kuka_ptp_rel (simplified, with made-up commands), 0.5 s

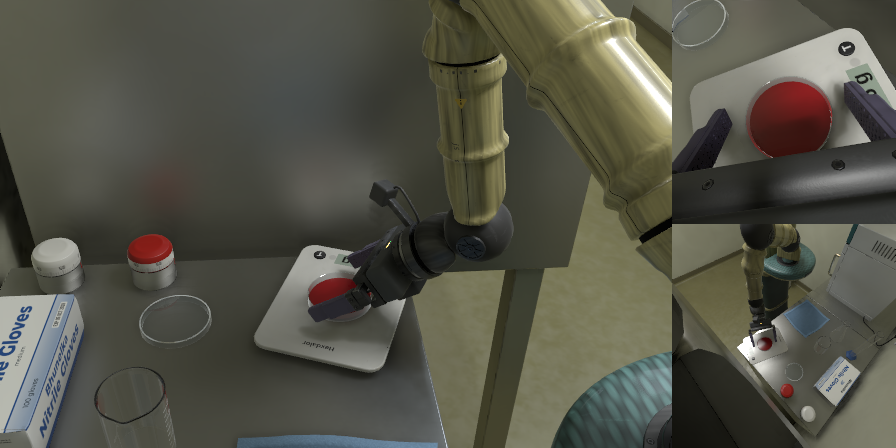R joints 63 57 -11 128 137 59 5, 320 -425 46, 67 -37 -65, -49 -87 0, 110. Torso joints 778. Camera 376 285 647, -6 -81 -58, -100 7 0

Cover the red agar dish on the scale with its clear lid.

PTP_REL {A1 -9.04, A2 -4.09, A3 3.28, A4 -3.37, A5 6.78, A6 -7.90, A7 3.94}
